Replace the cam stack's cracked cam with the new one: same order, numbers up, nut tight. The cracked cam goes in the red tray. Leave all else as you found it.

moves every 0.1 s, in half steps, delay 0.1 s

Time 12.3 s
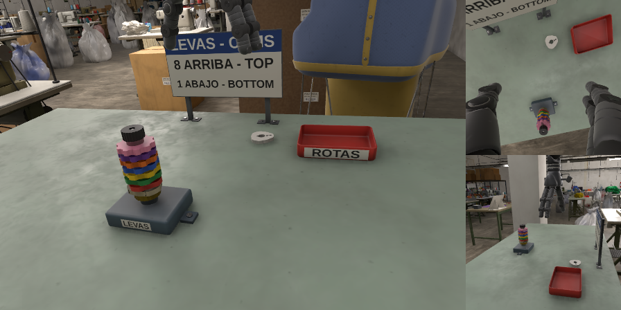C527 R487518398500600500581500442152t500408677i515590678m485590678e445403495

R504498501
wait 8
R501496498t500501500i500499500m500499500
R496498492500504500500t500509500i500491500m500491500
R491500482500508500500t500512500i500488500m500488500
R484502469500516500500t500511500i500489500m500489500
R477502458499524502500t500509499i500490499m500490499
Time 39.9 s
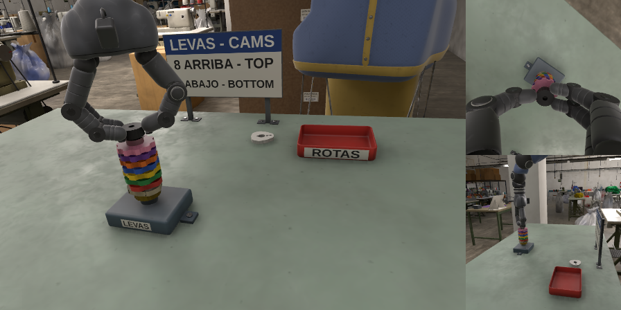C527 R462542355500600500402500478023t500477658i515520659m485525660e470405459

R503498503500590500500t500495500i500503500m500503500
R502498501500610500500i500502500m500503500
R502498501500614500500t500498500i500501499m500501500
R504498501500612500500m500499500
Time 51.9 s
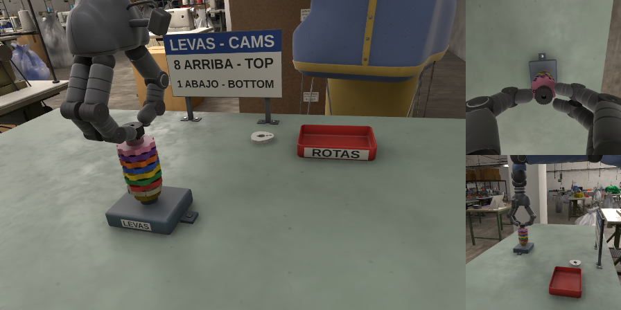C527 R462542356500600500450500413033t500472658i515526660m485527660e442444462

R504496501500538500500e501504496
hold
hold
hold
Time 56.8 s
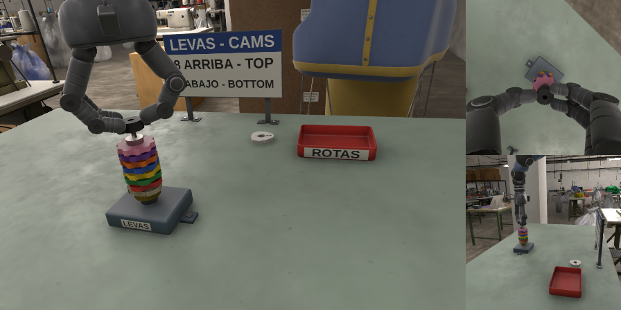C527 R462538356500600500404500472021t500478658i515519660m485524660e471402460

R542486480500508500500i500496497m500494498e496526479
R564498469500512500500
R584500460500516500500t500504499m500495498
R596500457500522500500
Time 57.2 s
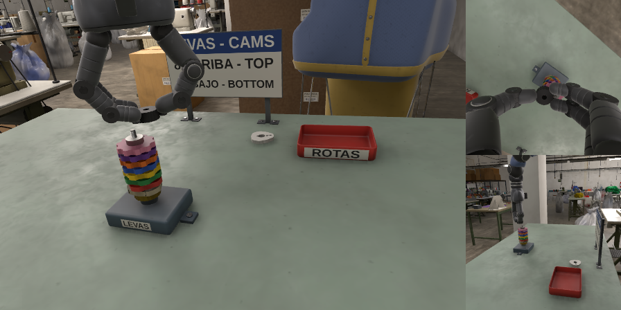C527 R471535352500600500403500477021t500477658i515519660m485523660e471405458

R599504457500524500500t500504498
R592522459500526500500t500505498i500495498m500494498
R582544466500526500500t500506497m500493498
R564570472500526500500t500507497i500495497
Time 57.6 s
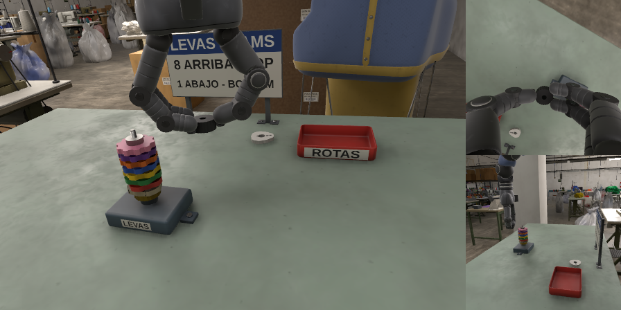C527 R491537342500600500400500494021t500477658i515519659m485523660e478410448

R541586481500524500500e480592455
R522600492498522499500m500493497
R506606499498520499500t500505498i500496498m500494498
R504598501500516500500m500495498
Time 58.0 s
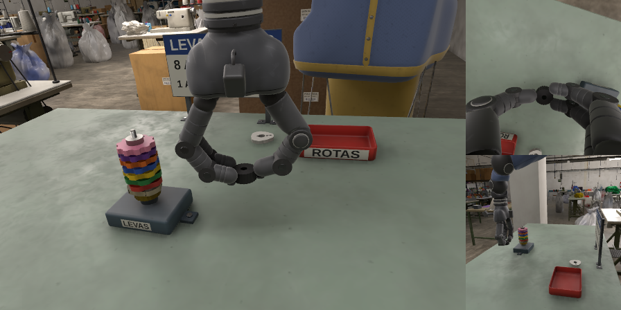C527 R500556338500600500401500512021t500477658i515518660m485523660e476426439

R506584502m500494498
R504562501499504502500t500506497i500495497m500494497
R503540503m500493497
R502520501i500496498m500494498
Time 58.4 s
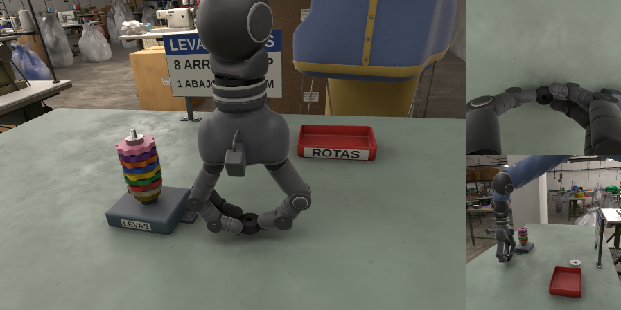C527 R500574338500600501402500520021t500477658i515518660m485523660e474438434

Rt500504498i500497498m500495498
Rt500505498i500497498
R503500500t500504498
hold
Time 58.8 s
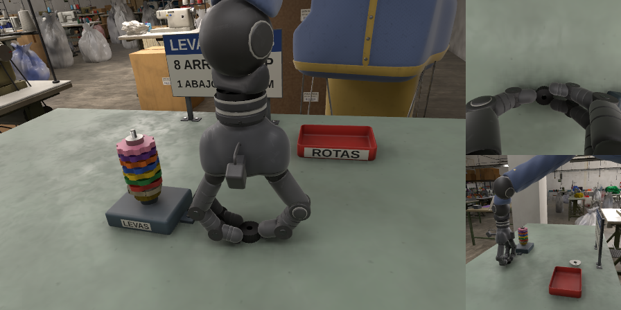C527 R500577338500600500402500520021t500477658i515518659m485523660e474440434

Rt500502499i500499499m500497499
R502498501t500500501i500500501m500500501
R503496500t500499500i500502500m500502500
Rt500497500i500503500m500503500
R504492501t500496500i500505500m500504500
R503482503t500496500m500504500
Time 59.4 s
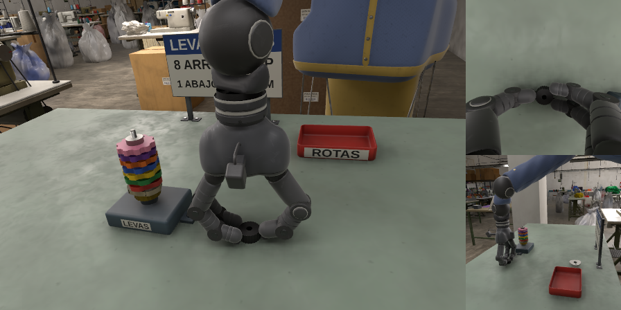C527 R500577338500600500402500520024t500475658i515520659m485525660e474440433

R502462501i500505500m500502500
R502440501i500504500
R502420501500506500500
R503406500500512500500
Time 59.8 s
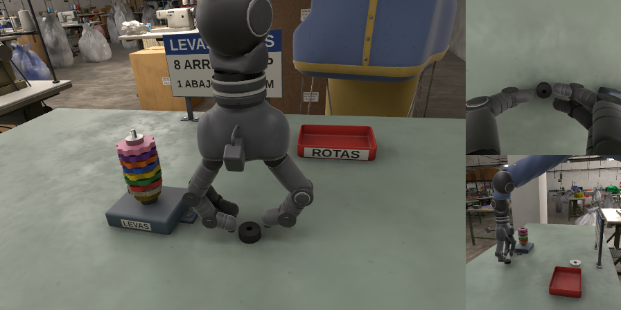C527 R500570338500600500402500520032t500472658i515525660m485528660e474435435

R500398500500518500500
R493400505500522500500
R481406511501524498500m500499500
R462416518502524501500
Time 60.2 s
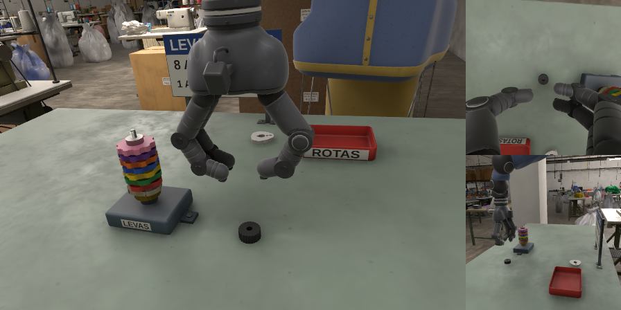C527 R499549338500600499405500532033t500471658i515526660m485528660e474425441

R445434527502524501500
R430456533500526500500
R419476540501526498500
R412490542503524500500
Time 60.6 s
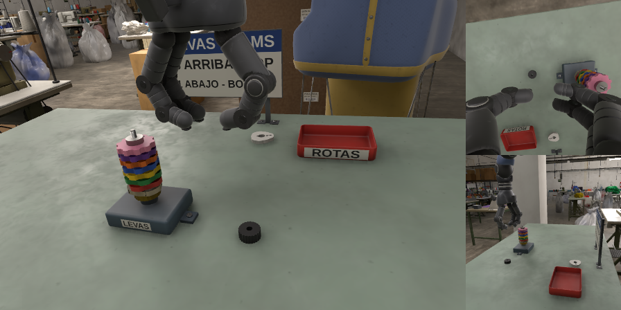C527 R488535344500600499413500549033t500471658i515526660m485527660e468418450

R416496540502518501500
R427498536502514501500
R439500531502510501500
R454508522e481506518
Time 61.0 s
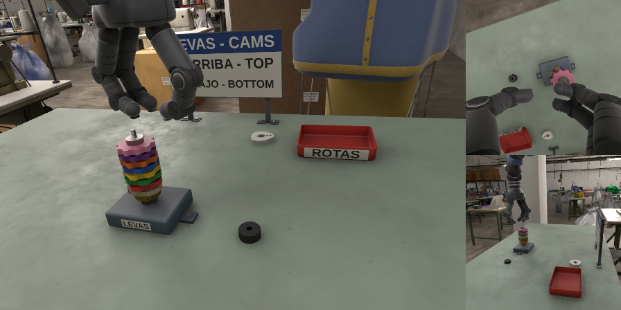C527 R470534352501600500421501561033t500471658i515526660m485527660e458419459

R469520516
R485532509
R496536505
R502530501499500502500
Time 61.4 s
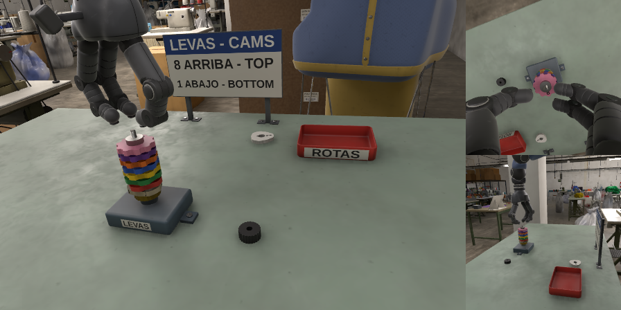C527 R462539356501600500422500563033t500471658i515526660m485527660e454420462

R504516501
R504506501
hold
hold
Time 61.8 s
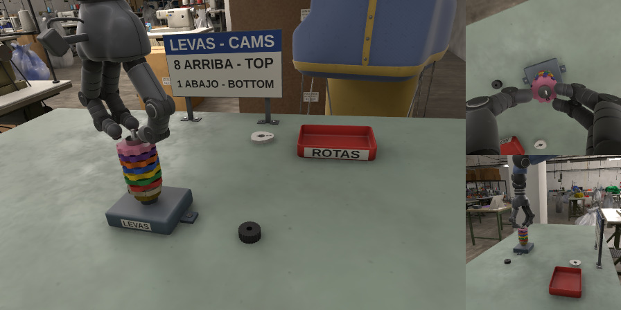C527 R462544356500600500422500563033t500471658i515526660m485527660e453423461

hold
R498498499t500505501i500495501m500495500
R497500497
Rt500505500i500495500m500495500
Rt500503500i500495500m500495500
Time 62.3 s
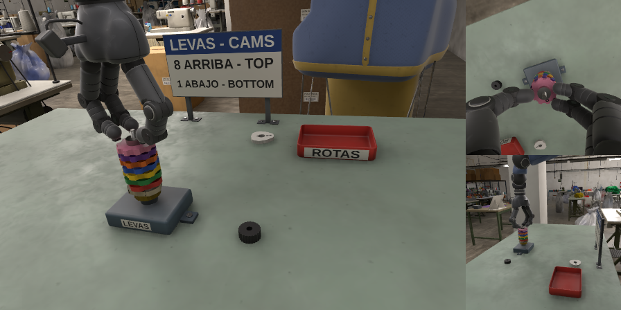C527 R461544355500600500422500563027t500475659i515523660m485524660e453423461

Rt500503500i500494500m500495500
Rt500503500i500495500m500495500
Rt500503500i500495500m500495500
Rt500504500i500495500m500495500
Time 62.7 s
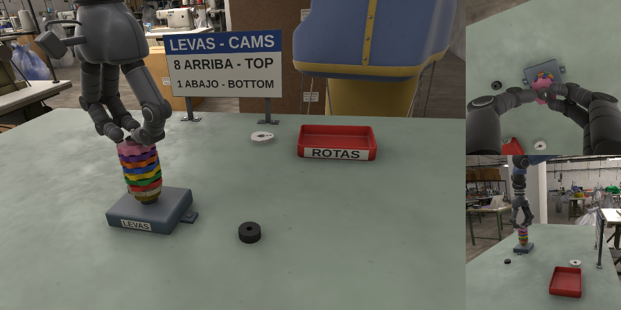C527 R461544355500600500422500563017t500478659i515518660m485518660e453423461

Rt500504500i500495500m500495500
R503498500t500504500i500495500m500500499
Rt500501499i500498499m500498499
Rt500504496i500496497m500495497
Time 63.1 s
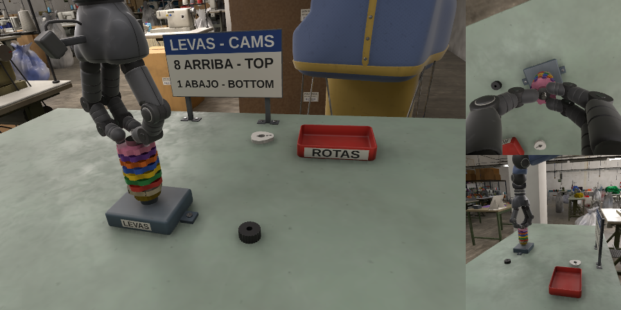C527 R461544355500600500422500563011t500481660i515514661m485516661e453423461

Rt500507495i500494495m500492496
Rt500508495i500493496
Rm500492496
R503496500
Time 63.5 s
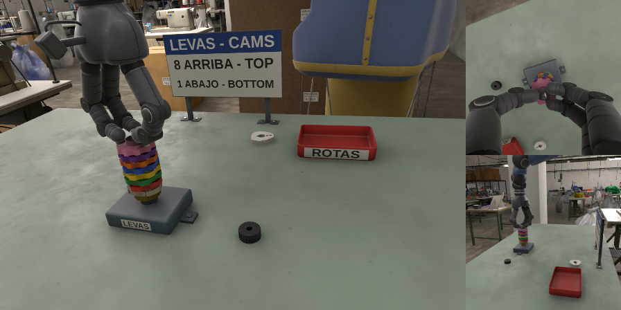C527 R461544355500600500422500563011t500481659i515514660m485516660e453423461

R503490500
R503480500i500493496
R503468500
R502460501
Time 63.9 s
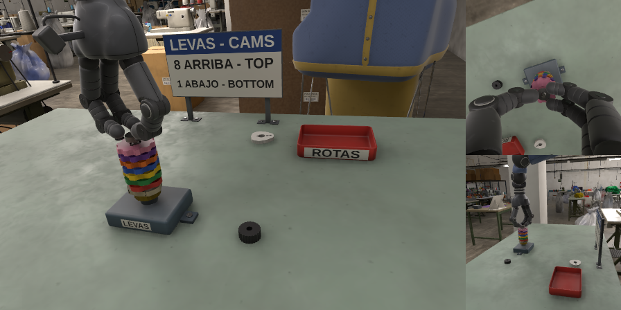C527 R461542355500600500422500563011t500481659i515514661m485516660e453423461

R499458507
R492462517
R483476530
R474490545
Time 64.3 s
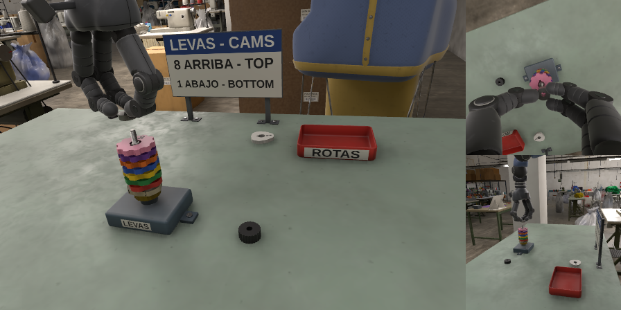C527 R459534357500600500422500563011t500481659i515513660m485516660e454418464

R463496562
R453498578
R451504584e456498570
R452516582e457504566
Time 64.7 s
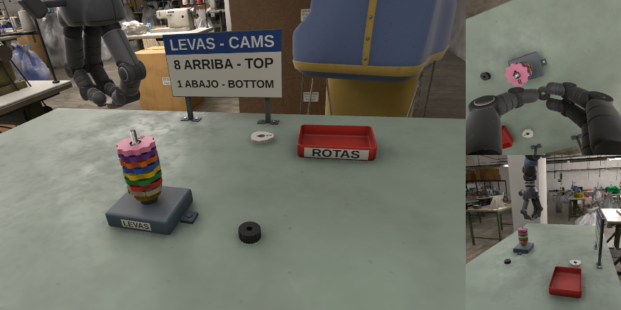C527 R450535372500600499422500563011t500481659i515513660m485516660e446416476

R456538570e448536555
R464562558e440564542
R476584540
R488592521
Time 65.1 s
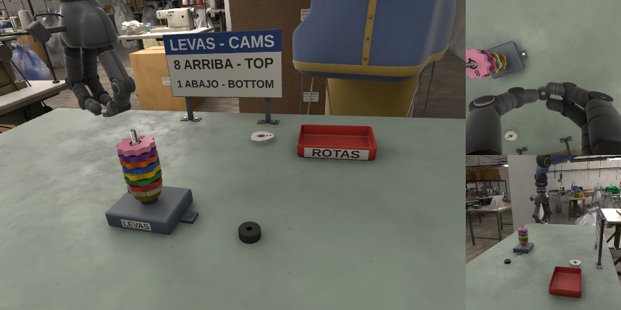C527 R441545386500600500422500563011t500481659i515513660m485516660e435422489

R501598508e472578487
R503598503e469590488
R503588503e476578486
R502570501e486556486
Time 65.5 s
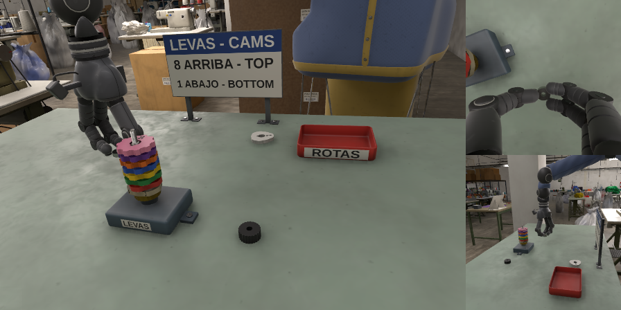C527 R440567387500600501422500563011t500481659i515513660m485516660e428437488

R504546501e493534489
R504526501
R504508501
hold
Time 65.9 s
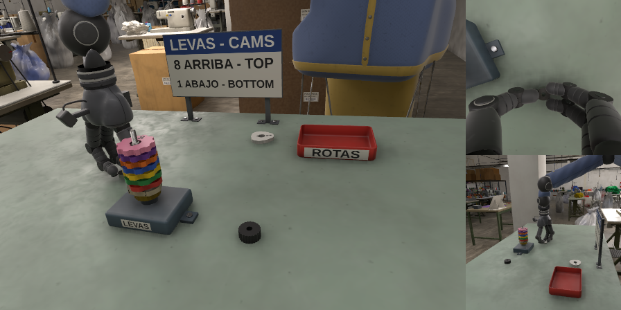C527 R440576388500600500422500563011t500481659i515513660m485516660e427445486

hold
hold
R503494500t500504498i500496498m500496498
Rt500499500i500499500m500499500
Rt500498500i500502500m500502500
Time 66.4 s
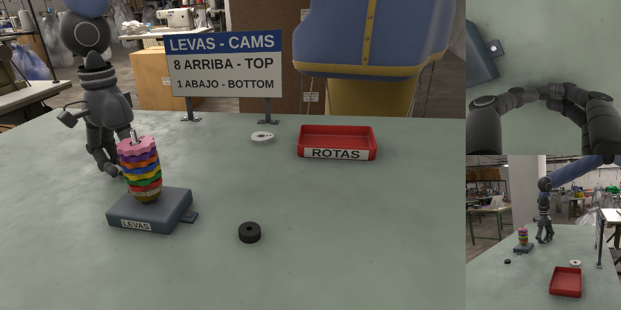C527 R440576388500600500422500563011t500481659i515513660m485516660e426445487

R503494500t500497500i500503500m500503500
R503488500t500496500i500506500m500505500
R503480500t500493500i500511500m500509500
R502466501
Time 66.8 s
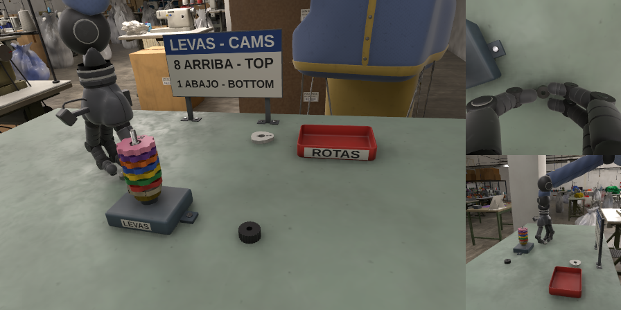C527 R440575387500600500422500563018t500477659i515517660m485519660e427445487

R502454501
R502448501t500499500
R502448501
R503460500
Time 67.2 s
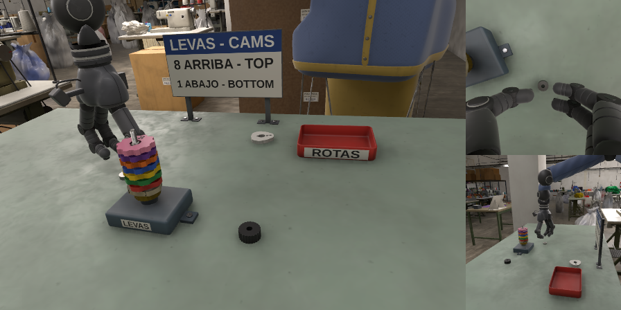C527 R440566388500600500422500563031t500473659i515525661m485526660e427440489

R503474500
hold
hold
hold
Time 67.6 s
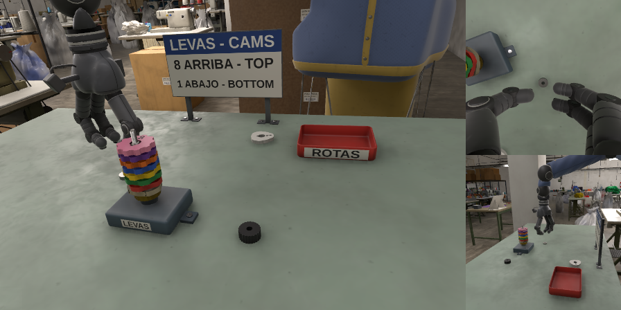C527 R440561387500600500422500563030t500473659i515525661m485526660e428437490

Rt500498502i500503502m500502502
Rt500485512i500516512m500516512
Rt500464519i500540519m500540519
Rt500444516i500550516m500551516
Rt500453507i500545507m500544507
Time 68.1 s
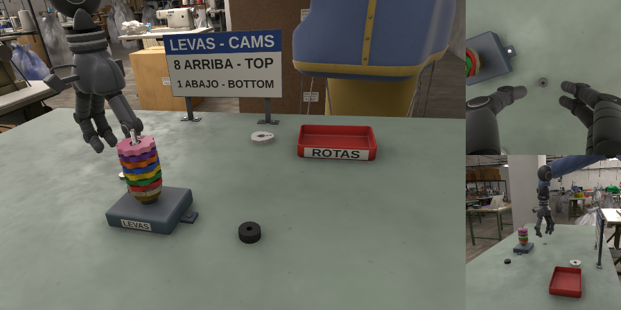C527 R440561387500600500422500563078t500450675i515550677m485551677e428437489

Rt500470499m500525500
Rt500487497i500516498m500515498
hold
Ri500504499
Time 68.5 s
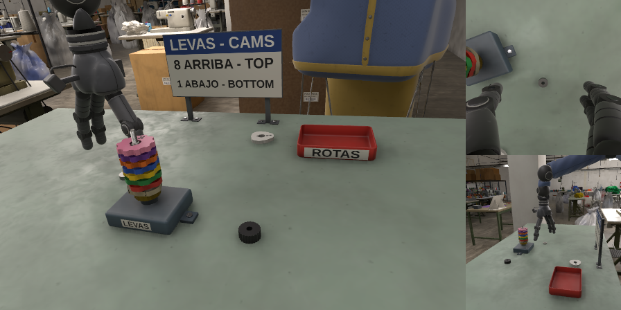C527 R440561387500600500422500563152t500409677i515588679m485587679e428437489

R504490501t500508500i500491500m500491500
R504478501t500512500i500488500m500488500
R502458501t500512499i500490499
R502438501t500509499i500491499m500491499e509470508
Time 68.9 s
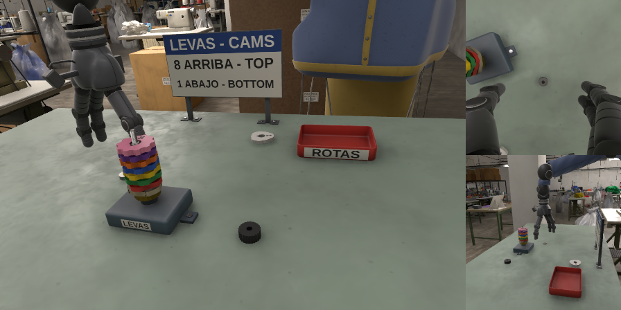C527 R440559388500600500422500563140t500418677i515580679m485580679e428436490

R503424500t500507499i500490499m500490499e512462510
R504418498t500506500i500489500m500490500e515462507
R508420493t500506500i500488500m500489500e516466500
R513424484t500507500i500488500m500488500e522466489
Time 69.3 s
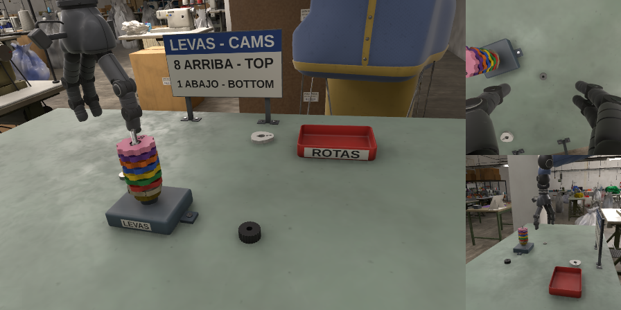C527 R440543387500600499422500563120t500427676i515569678m485569678e430428493

R521434471t500507500i500488500m500489500
R534450455t500508500i500488500m500489500
R541466443t500508500i500488500m500488500
R545482438500502500500t500509500i500488500m500488500
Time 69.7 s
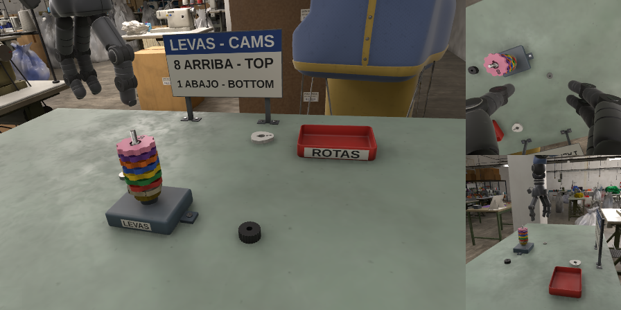C527 R445531380500600500422500563097t500435676i515555678m485556678e436421488

R546492437t500509500i500495500m500489500
R546496437t500509500i500495500m500495500
R546498437t500509500i500496500m500496500
R543500440t500511500
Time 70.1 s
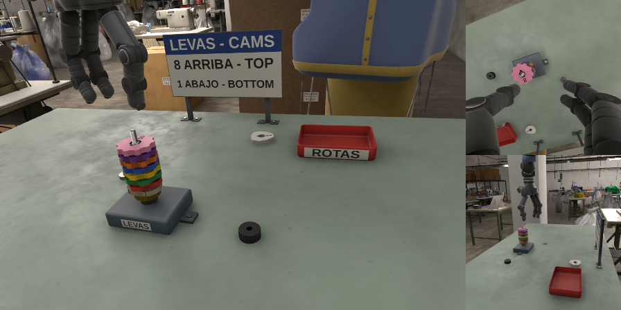C527 R454530366500600500423500564077t500446676i515546678m485545678e443421475

R539512449t500506500i500494499m500493499
R530530460t500502500i500499500m500499500
R520546475t500505500i500496500m500497500
R509554489t500502500i500502500m500503500e500532477
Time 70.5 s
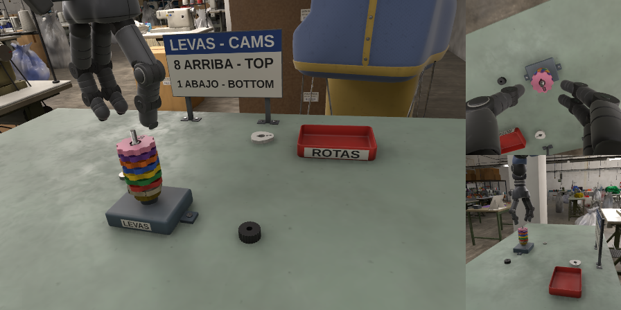C527 R461534356500600500423500564066t500453677i515542678m485541678e450425464

R504560498t500502500m500502500
R504560501i500502500
R503562503
R503562503
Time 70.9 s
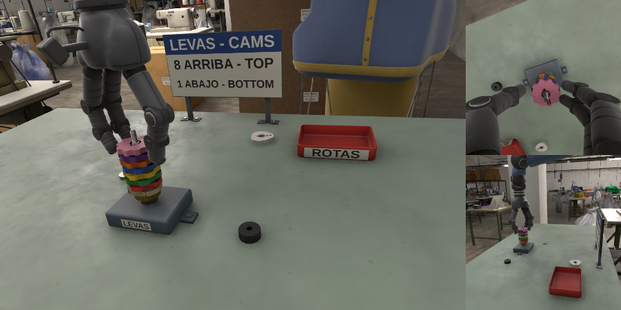C527 R462548355500600500423500564065t500455677i515543678m485542678e449431461

R503552500
R503536503
R503518503
hold
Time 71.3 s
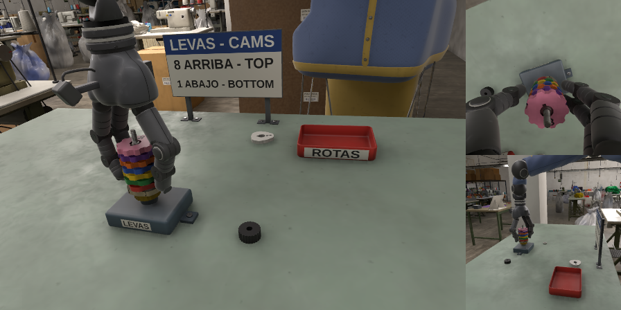C527 R462558355500600500423500564065t500455677i515543678m485542678e447438459

hold
hold
R501502498t500505500i500495500m500495500
R501504498
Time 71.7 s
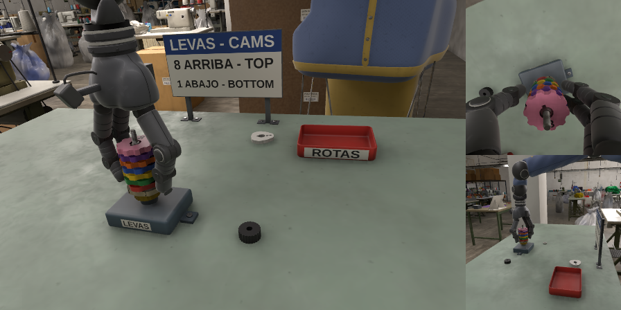C527 R462558355500600500423500564065t500455677i515543678m485542678e447438459

Rt500505500m500495500
R503498500t500505500i500495500m500495500
Rt500505500i500495500m500495500
Rt500505500m500495500
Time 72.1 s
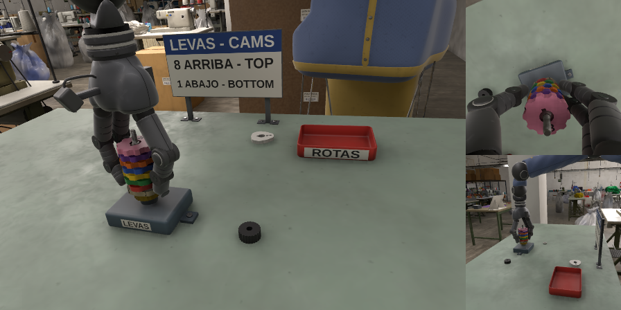C527 R461559355500600500423500564053t500462677i515537678m485537678e447439459

Rt500505500i500500501m500499500
Rt500505500i500501500
Rt500505500m500501500
Rt500502499i500497499m500497499
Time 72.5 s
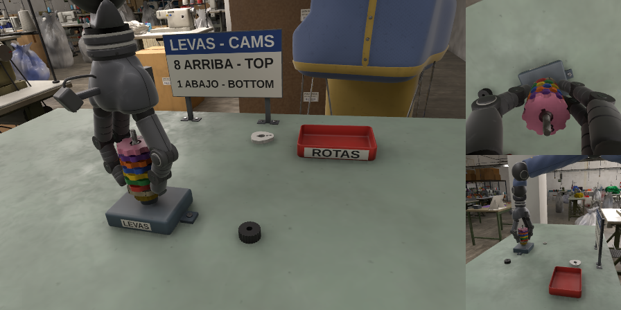C527 R461559355500600500423500564047t500467677i515537678m485536678e447439459

Rt500504499i500493499m500493499
R502496501t500508497i500490498m500490498
R502490501
R504482501t500510497m500491498
R504468501
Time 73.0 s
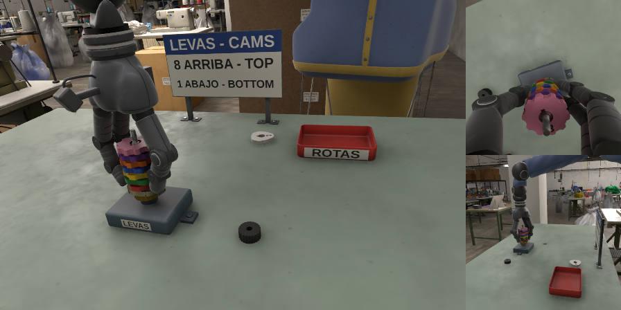C527 R461559355500600500423500564044t500468676i515534678m485534678e447439459

R503458500t500509498
R503450500
R504446501
R504444501
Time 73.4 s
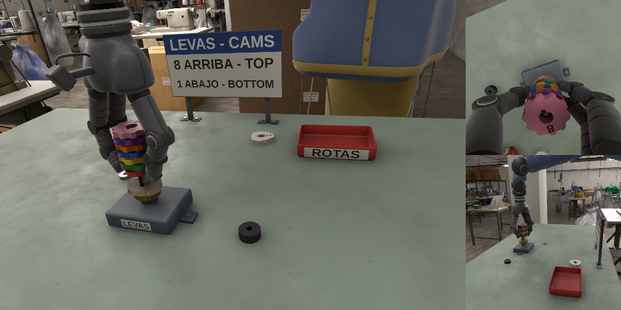C527 R461552355500600500423500564044t500468676i515535678m485534678e447435460

R503446500
R503446500
R504450501
R503462500
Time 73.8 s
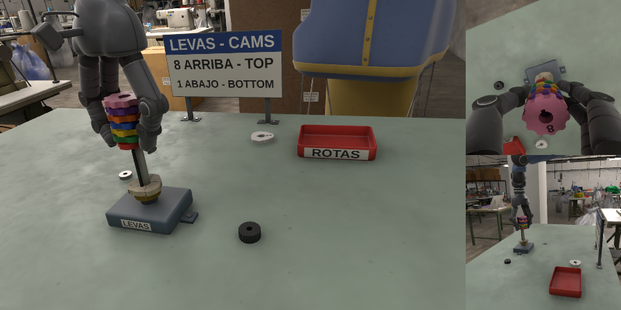C527 R461541355500600500423500564044t500468676i515534678m485534678e449429462

R502474501
R502486501
hold
hold
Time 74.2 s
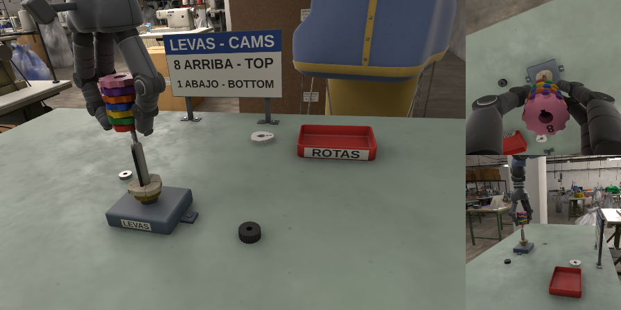C527 R461535355500600500423500564044t500468676i515534678m485534678e450426463

hold
R504488501
R507480501
R514476496e514490489
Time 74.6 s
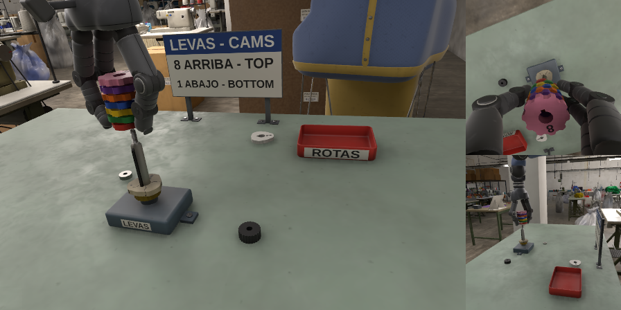C527 R461534355500600500423500564044t500468676i515534678m485534678e450426462

R525478492e519490482
R537484486e522496476
R546492481e531490471
R559498475e543482466
